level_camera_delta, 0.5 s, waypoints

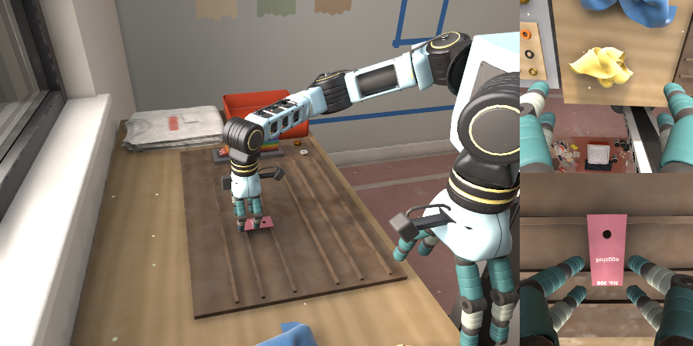R -39 587 725, 0 100 0, 21 0 -98, 43, tips 19 -30 130, 19 30 131, -19 30 131, -19 -30 131. L 216 363 312, 0 100 0, -25 0 97, 112, tips 19 66 131, 19 -66 131, -19 -66 131, -19 66 131. Base. Camera 1434, -1 54 84, 100 1 0

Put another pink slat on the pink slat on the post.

R500520500500499500501t500501500i500500500m500500500r500500500 L500500501500500500500 B500500500
